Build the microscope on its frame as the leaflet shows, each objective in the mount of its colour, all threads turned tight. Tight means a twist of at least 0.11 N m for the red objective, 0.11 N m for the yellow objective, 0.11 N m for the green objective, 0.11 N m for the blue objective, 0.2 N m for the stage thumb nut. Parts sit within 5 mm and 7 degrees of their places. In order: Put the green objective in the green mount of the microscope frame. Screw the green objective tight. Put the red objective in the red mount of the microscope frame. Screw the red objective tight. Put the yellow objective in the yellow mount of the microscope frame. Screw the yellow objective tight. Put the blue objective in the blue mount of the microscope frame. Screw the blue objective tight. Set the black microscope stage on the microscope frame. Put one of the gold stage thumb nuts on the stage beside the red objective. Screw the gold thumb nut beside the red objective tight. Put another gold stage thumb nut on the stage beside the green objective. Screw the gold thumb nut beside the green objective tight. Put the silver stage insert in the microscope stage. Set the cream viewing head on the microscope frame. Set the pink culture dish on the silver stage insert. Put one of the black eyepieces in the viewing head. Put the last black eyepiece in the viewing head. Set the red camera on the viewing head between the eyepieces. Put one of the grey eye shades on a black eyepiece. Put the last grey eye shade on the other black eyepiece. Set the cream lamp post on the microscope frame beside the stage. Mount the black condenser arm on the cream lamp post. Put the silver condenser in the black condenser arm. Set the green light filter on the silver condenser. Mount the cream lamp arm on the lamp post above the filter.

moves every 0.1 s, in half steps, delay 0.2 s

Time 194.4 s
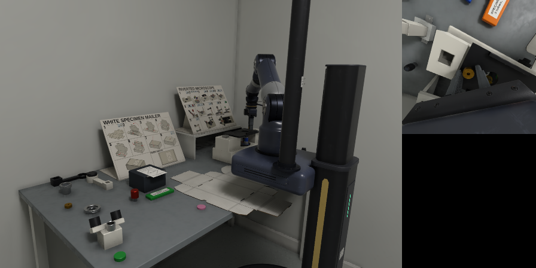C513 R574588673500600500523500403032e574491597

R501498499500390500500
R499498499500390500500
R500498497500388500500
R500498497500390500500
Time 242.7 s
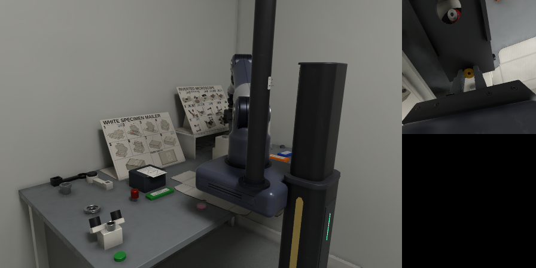C513 R543588640500600500559500419023e542494563

R497502497500608500500
R497502497501606499500
R499502499501608499500
R499502499501610501500
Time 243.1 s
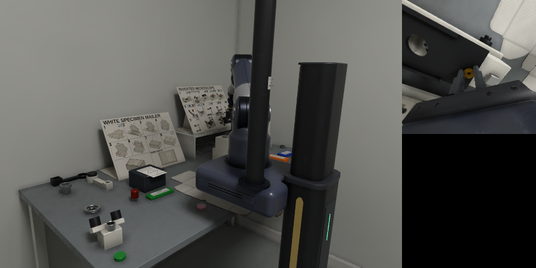C513 R543588640500600500483500401023e542494563

R499502499501608501500
R499502499501610499500
R499502499501600499500
R499502499500562500500
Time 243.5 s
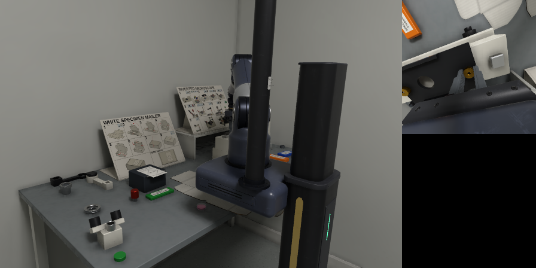C513 R543588640500600500417500444023e542494563

R499502499500524500500
hold
hold
R499502499500500500510
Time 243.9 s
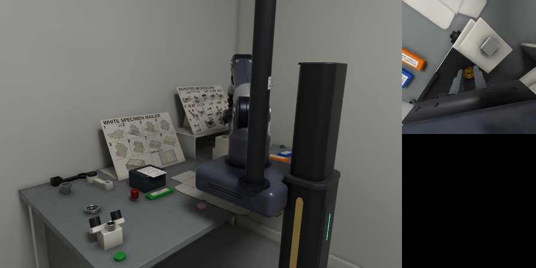C513 R543588640500600500402500479023e542494563

R499502499500500500509
hold
hold
R500496497500492500500
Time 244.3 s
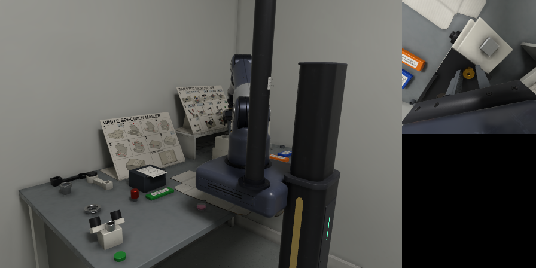C513 R542588640500600500402500479032e542494563

R500498497500454500500
R500498497500414500500
R500498500500394500500
R500498500501388501500
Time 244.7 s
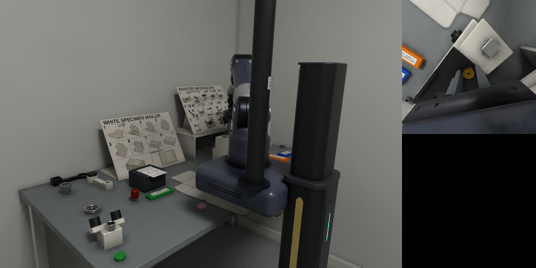C513 R542588640500600500410500457032e542494563

R500498497500388500500
R500498497500388500500
R500498497500388500500
R500498497500390500500
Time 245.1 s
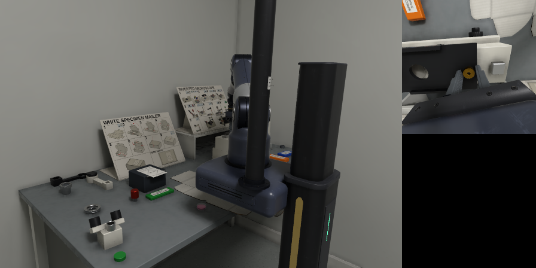C513 R542588640500600500470500405032e542494563

R500498497500390500500
R500498497500390500500
R500498497500388500500
R500498497499388499500
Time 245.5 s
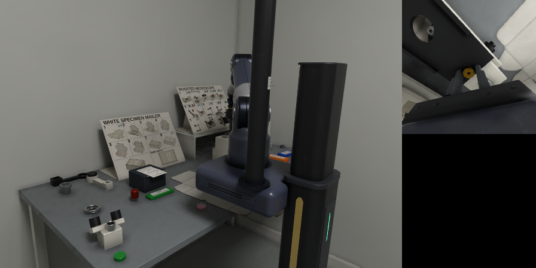C513 R542588640500600500550500414032e542494563

R500498497499390499500
R501498499499388501500
R501498499499388501500
R500498500500390500500
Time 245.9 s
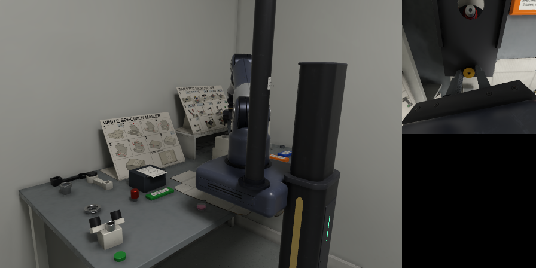C513 R542588640500600500598500479032e542494563

R499498499501390499500
R500498497500388500500
R500498497500388500500
R501498499500390500500
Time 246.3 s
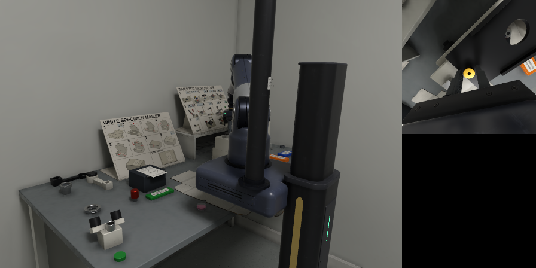C513 R542588640500600500581500558032e542494563

R499498499500390500500
R499498499500396500500
R500498497500436500500
R501498499500476500500
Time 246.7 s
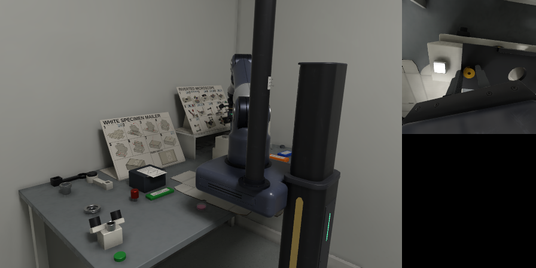C513 R542588640500600500513500599032e542494563

hold
R500498497500500500495
hold
hold
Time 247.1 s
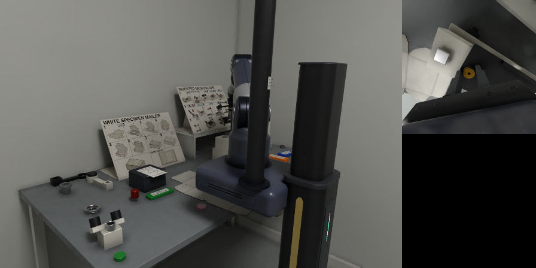C513 R543588640500600500493500600032e542494563

hold
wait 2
R500498500500500500495
hold
R500498497501500499495
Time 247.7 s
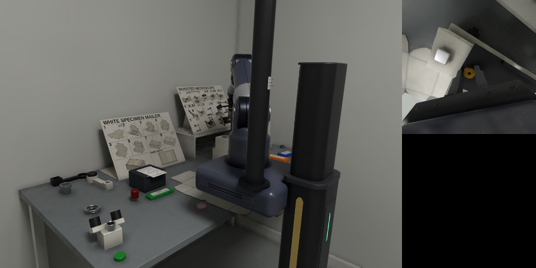C513 R542588640500600500493500600025e542494563

hold
R500498497500508500495
R500498497500548500504
R500498497500588500500
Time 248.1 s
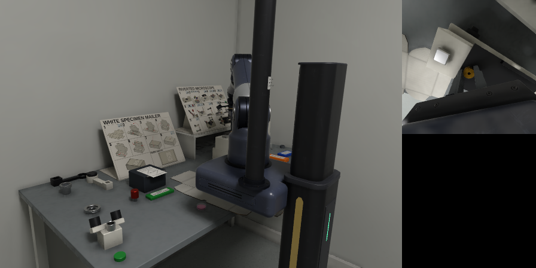C513 R542588640500600500493500600024e542494563

R500498497500606500500
R500498497501610501500
R500498497501610501500
R500498497500610500500
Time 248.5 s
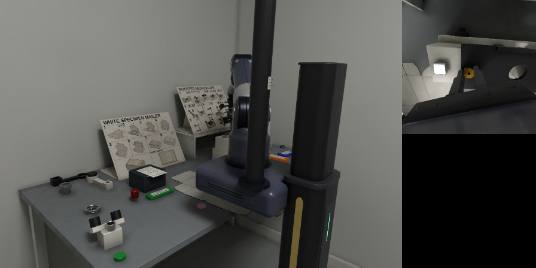C513 R543588640500600500555500584023e542494563

R500498497500612500500
R500498497500612500500
R500498497500610500500
R500498497501610499500
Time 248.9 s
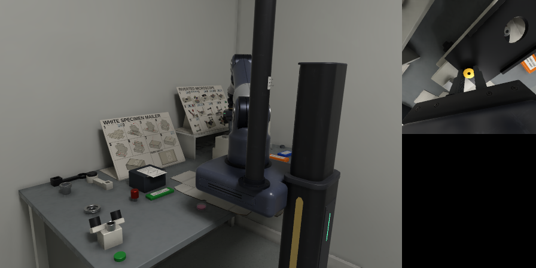C513 R543588640500600500599500516023e542494563

R500498497501612499500
R500498497500610500500
R500498497500612500500
R500498497500612500500
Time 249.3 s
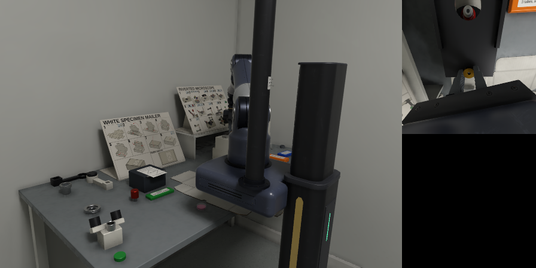C513 R543588640500600500579500438023e542494563

R500498497500612500500
R500498497501610499500
R499498499501612499500
R499498499500612500500
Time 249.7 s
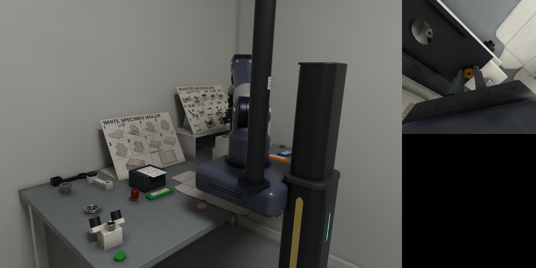C513 R543588640500600500507500400023e542494563

R499498499500610500500
R500498497501610499500
R500498497501610499500
R500498497501604499500
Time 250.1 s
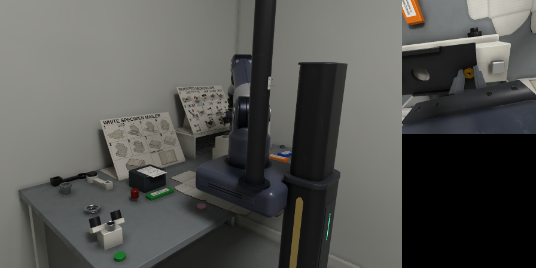C513 R543588640500600500431499427023e542494563

R500498497501566499500
hold
hold
R499498499500500500500
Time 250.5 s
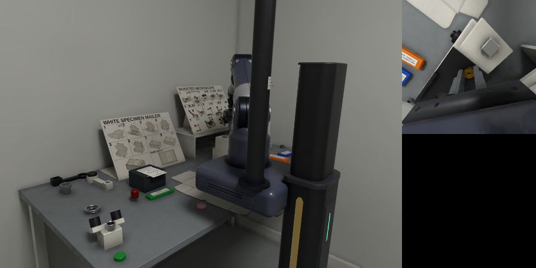C513 R543588640500600500402500479023e542494563

hold
hold
R499498499500500500510
R500498497500500500509
R500498497
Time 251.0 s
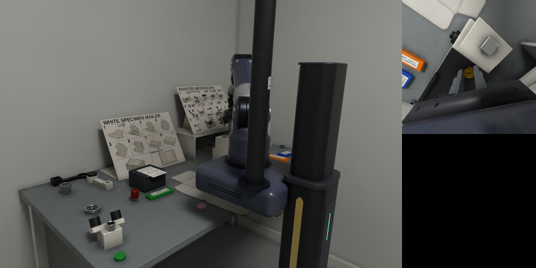C513 R542588640500600500402500480028e542494563

hold
R500498497500492500500
R500498497500456500500
R501498499500418500500
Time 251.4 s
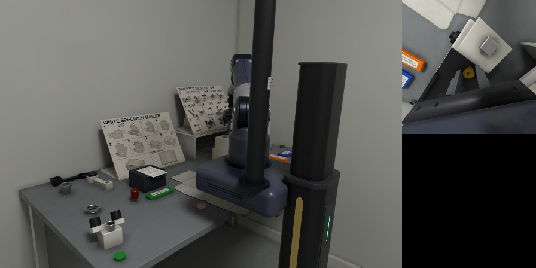C513 R542588640500600500403500477032e542494563

R500498500500402500500
R499500499500398500500
R500498497500398500500
R500498497500396500500
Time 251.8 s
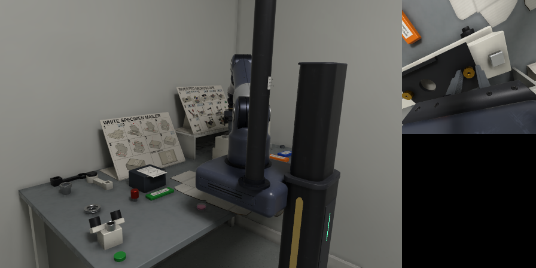C513 R542588640500600500438500421032e542494563

R500498497500396500500
R500498497500396500500
R501498499500398500500
R501498499500396500500
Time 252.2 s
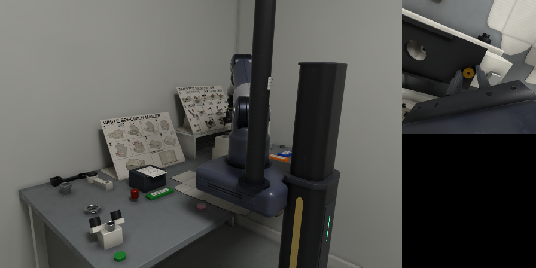C513 R542588640500600500511500401032e542494563

R500498497499396501500
R499498499499396501500
R499500499500396500500
R500498497500398500500
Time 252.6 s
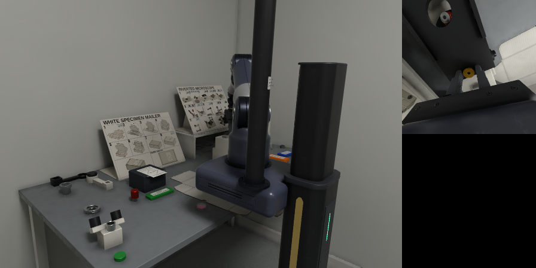C513 R542588640500600500578500437032e542494563

R500498497500396500500
R501498499500396500500
R500498497500396500500
R500498497500398500500
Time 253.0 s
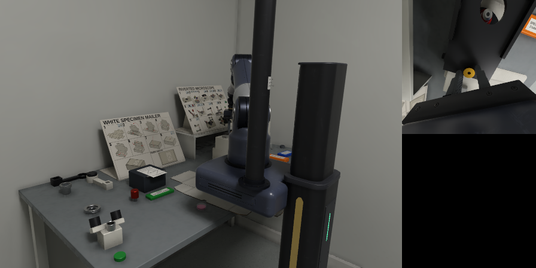C513 R542588640500600500600500509032e542494563

R499498499500396500500
R500498500500396500500
R501498499500396500500
R500498497500398500500
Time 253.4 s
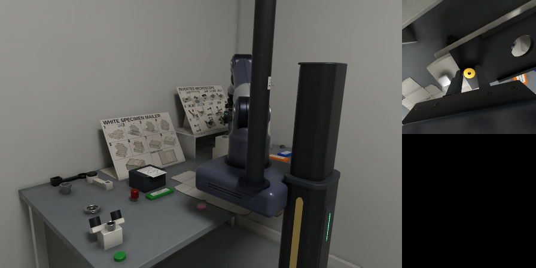C513 R542588640500600500565500576032e542494563

R500498497500398500500
R499498499500404500500
R501498499500440500500
hold
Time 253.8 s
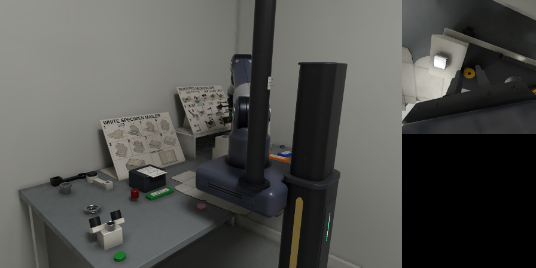C513 R542588640500600500495500600032e542494563

R500498497
R499498499500500500495
hold
R500498497501500499495
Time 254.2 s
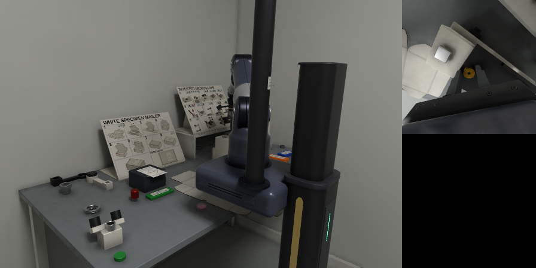C513 R542588640500600500485500599028e542494563

hold
R500498497500500500495
hold
R500498497500500500495
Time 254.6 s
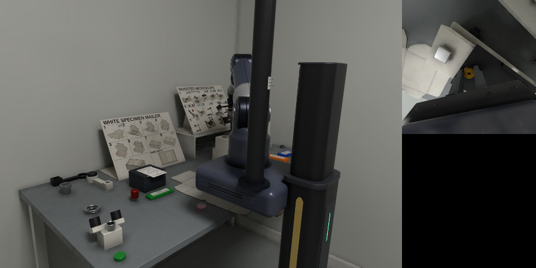C513 R542588640500600500485500599024e542494563

R500498497500500500504
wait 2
R500498497500544500500
R500498497500586500500
R500498497500602500500
R500498497501602501500
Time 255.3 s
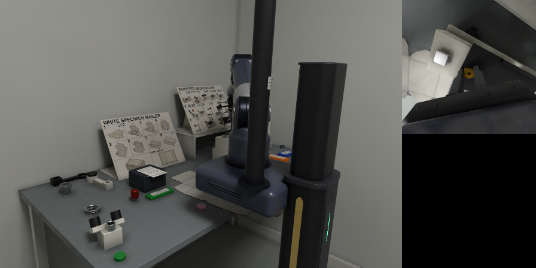C513 R542588640500600500517500599023e542494563

R500498497501602501500
R500498497500602500500
R500498497500604500500
R500498497500604500500
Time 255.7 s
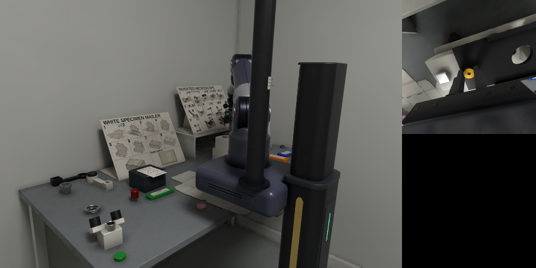C513 R542588640500600500581500559023e542494563

R500498497500604500500
R499498496500602500500
R499498496501604499500
R499498496501602499500
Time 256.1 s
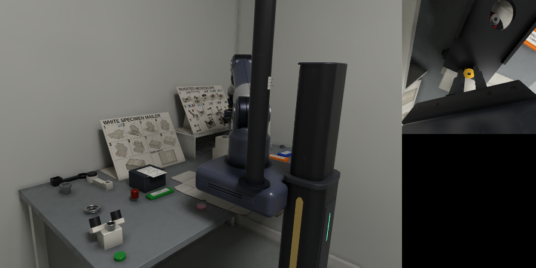C513 R543588640500600500599500485023e542494563

R499498496500602500500
R499498496500602500500
R499498496500602500500
R499498496500604500500
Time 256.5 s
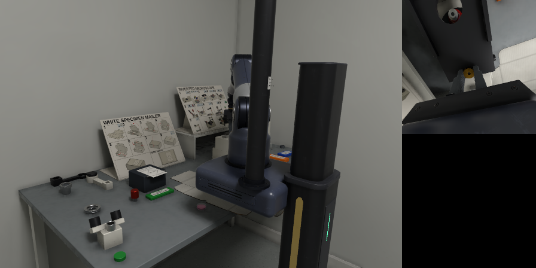C513 R543588640500600500561500420023e542494563

R497498497501602501500
R497498497501602501500
R497498497500604500500
R497498497500604500500
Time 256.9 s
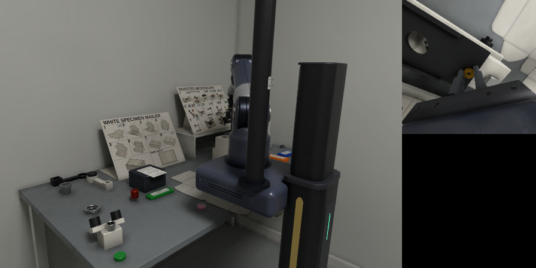C513 R543588640500600500488500401023e542494563

R499498499501604499500
R499498499501604499500
R499498499501604499500
R499498499501598499500
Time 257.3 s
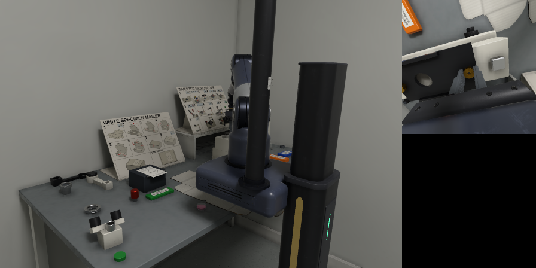C513 R543588640500600500422500437023e542494563

R499498499501562499500
R499498499501522499500
hold
hold
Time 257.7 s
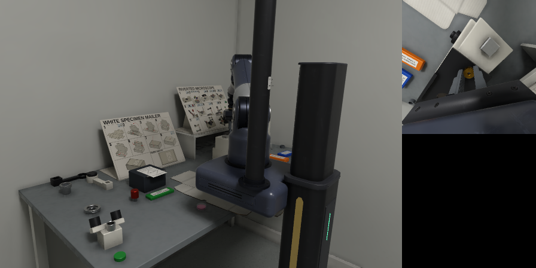C513 R543588640500600500402500479023e542494563

R499498499500500500510
R499498499500500500509
hold
hold
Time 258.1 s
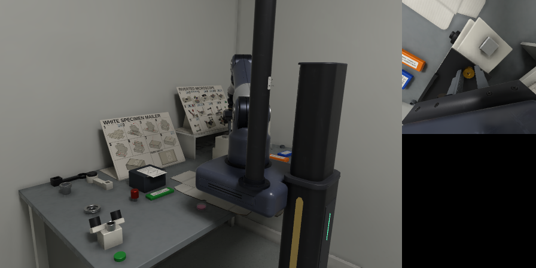C513 R542588640500600500402500480033e542494563

R500498497501492499500
R500498497500452500500
R501498499500412500500
R501500499500394500500
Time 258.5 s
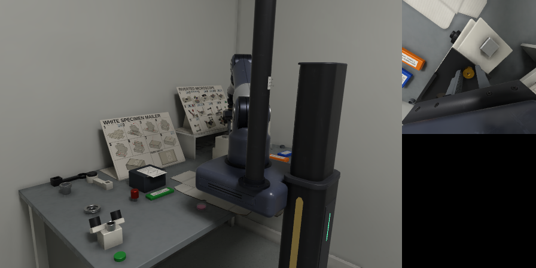C513 R542588640500600500406500465032e542494563

R500498497500390500500
R500498497500388500500
R500498497500390500500
R500498497499390501500
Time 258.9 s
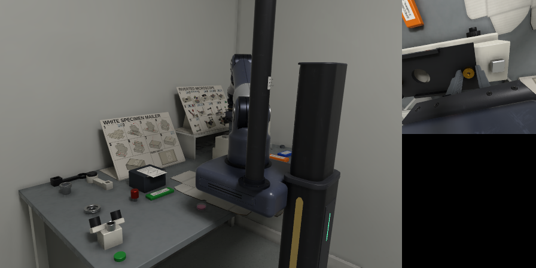C513 R542588640500600500461500408032e542494563

R499498499499388501500
R500498500500388500500
R501498499500390500500
R500498497500390500500
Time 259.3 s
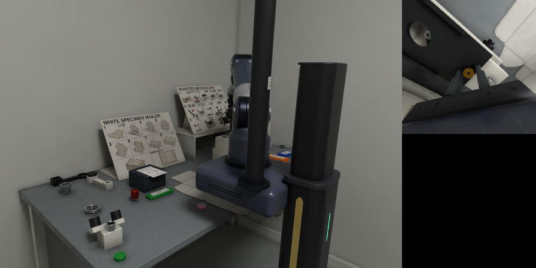C513 R542588640500600500542500409032e542494563

R500498497500388500500
R499498499500388500500
R501498499500388500500
R500498497500390500500
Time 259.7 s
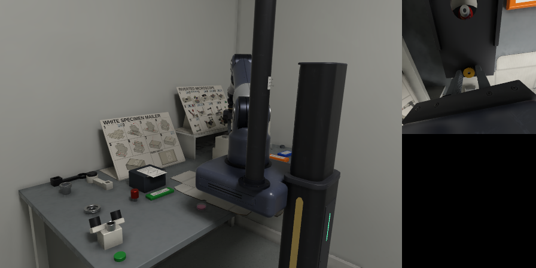C513 R542588640500600500596500471032e542494563

R500498497500390500500
R499498499500390500500
R501500499499390499500
R500500497499390499500
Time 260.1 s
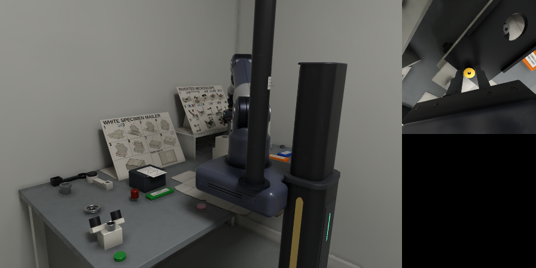C513 R542588640500600500586500551032e542494563

R499498499500388500500
R500496497500388500500
R501498499500390500500
R501498499500388500500
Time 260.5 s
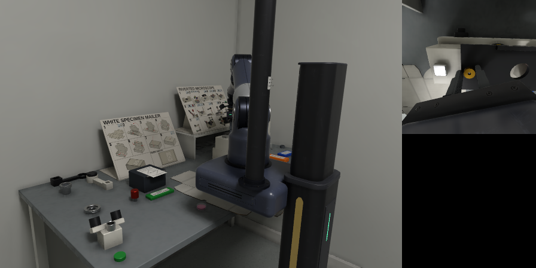C513 R542588640500600500521500598032e542494563

R500498497500390500500
R500498497500390500500
R499498499500390500500
R499498499500388500500
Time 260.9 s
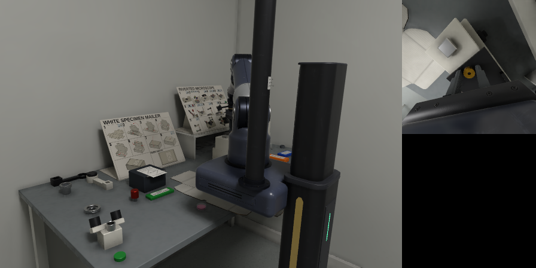C513 R542588640500600500442500581032e542494563

R500498497500398500500
R501498499500434500500
hold
R500500497500496500500
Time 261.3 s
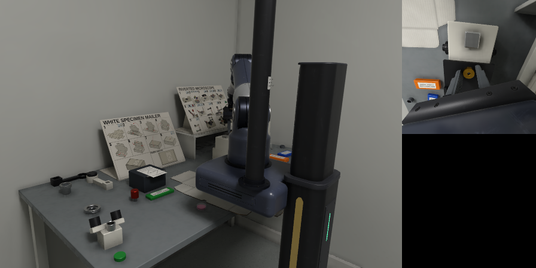C513 R542588640500600500403500526032e542494563

R500498497500500500495
hold
R499498499500500500495
R499498499500500500495
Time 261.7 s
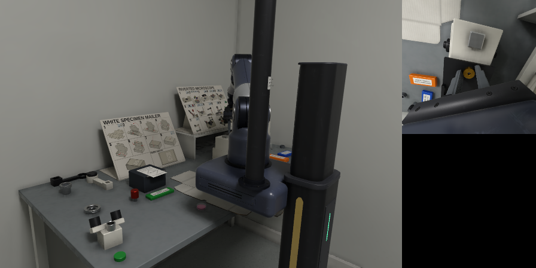C513 R543588640500600500403500524027e542494563

hold
R499498499500500500495
R499498499500500500495
R499498499500500500504
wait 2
R499498499500546500500
R499500499501592499500
R499500499501610499500
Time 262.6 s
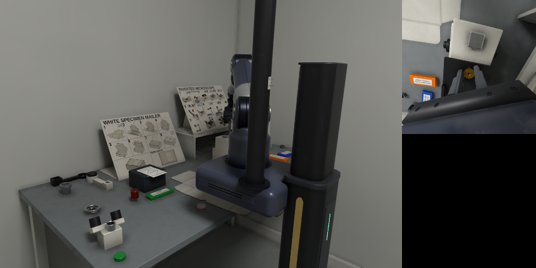C513 R543588640500600500404500528025e542494563

R500498497500612500500
R500498497501612501500
R500500497501610501500
R500498497500610500500
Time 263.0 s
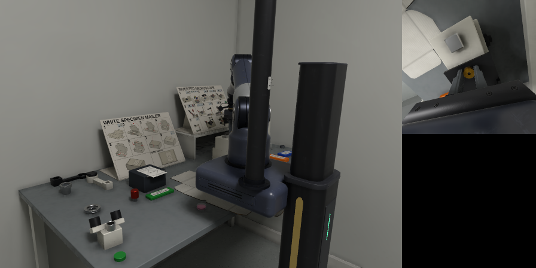C513 R542588640500600500454500589025e542494563

R500498497500612500500
R500498497500612500500
R500498497500610500500
R500498497500610500500
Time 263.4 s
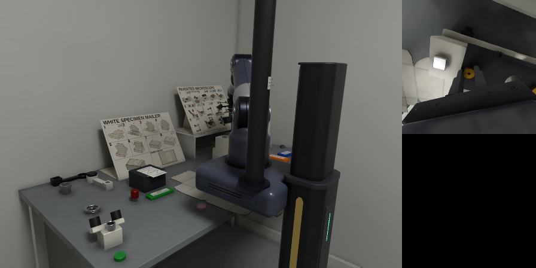C513 R542588640500600500535500594025e542494563

R500498497500612500500
R500498497500612500500
R499498496501612499500
R499498496501610499500
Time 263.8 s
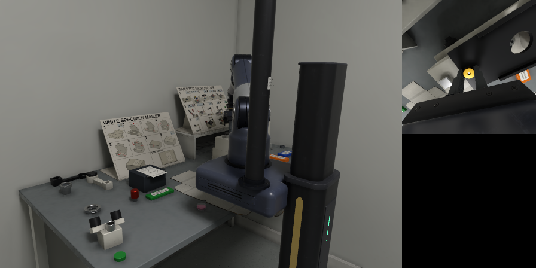C513 R543588640500600500593500537025e542494563

R499498496500610500500
R499498496500612500500
R499498496500610500500
R499500496500612500500
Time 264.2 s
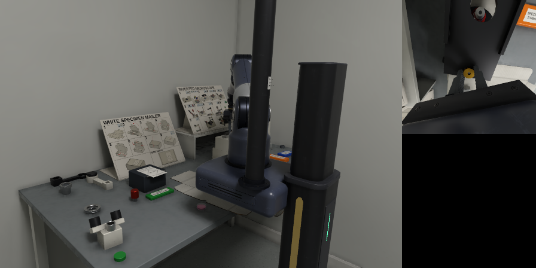C513 R543588640500600500590500456025e542494563

R499500496501610501500
R497498497501612501500
R497498497500610500500
R497498497500612500500
